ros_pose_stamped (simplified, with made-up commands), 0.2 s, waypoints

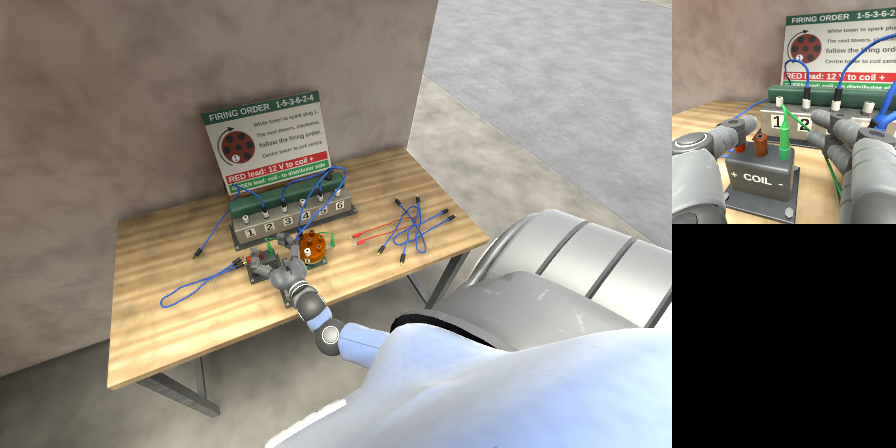R 688 -233 119, 100 -6 -6, -7 -100 -6, 68, tips 0 -47 176, 15 44 177, -15 43 177. Base. Head -38 50. Camera 114 -53 899, 51 -40 -77, -62 -78 0
pose: {position: {x: 0.6883, y: -0.2326, z: 0.1188}, orientation: {x: 0.728, y: -0.046, z: 0.684, w: 0.001}}
gripper: {position: 0.0681}
thumb: {thumb_x: 0.0000, thumb_y: -0.0468, thumb_z: 0.1761}
index: {index_x: 0.0152, index_y: 0.0442, index_z: 0.1766}
middle: {middle_x: -0.0152, middle_y: 0.0433, middle_z: 0.1767}
base: {forward: 0.0000, left: 0.0000, turn_left: 0.000}
head: {pan: -0.669, tilt: 0.869}

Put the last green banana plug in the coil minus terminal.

pose: {position: {x: 0.6693, y: -0.2332, z: 0.1329}, orientation: {x: 0.740, y: -0.045, z: 0.671, w: 0.003}}
gripper: {position: 0.0763}
thumb: {thumb_x: 0.0000, thumb_y: -0.0472, thumb_z: 0.1751}
index: {index_x: 0.0152, index_y: 0.0492, index_z: 0.1774}
middle: {middle_x: -0.0152, middle_y: 0.0542, middle_z: 0.1786}
base: {forward: -0.0001, left: -0.0001, turn_left: 0.000}
